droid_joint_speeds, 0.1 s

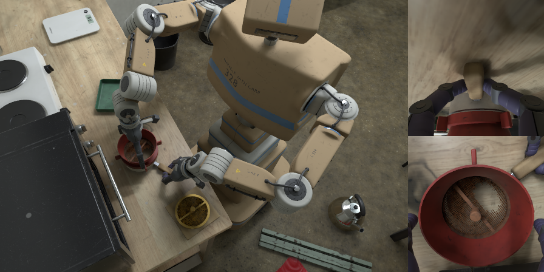R joints 121 0 -121 65 -73 37 88, 484 -129 881, 1 1 -100, 42 91 1, 126, tips 0 -80 142, 0 80 143. L joints 90 17 -85 90 -59 -2 -5, 452 -10 820, 14 -55 -83, 97 25 0, 15, tips 0 15 145, 0 -17 146. Torso joints 370. Base. Camera 700 356 1823, -38 -33 -87, -72 69 5

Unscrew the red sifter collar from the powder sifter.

[0.00, 0.00, 0.00, 0.00, 0.00, 0.00, 0.00, 0.02, 0.000, 0.000, 0.000, 0.000, -0.015, 0.005, 0.00, 0.00, 0.00, 0.00, 0.00, 0.00, 0.00, 1.00, 0.000, 0.000, 0.000, 0.000, 0.000, 0.000, 0.000, 0.000, 0.000, 0.00]
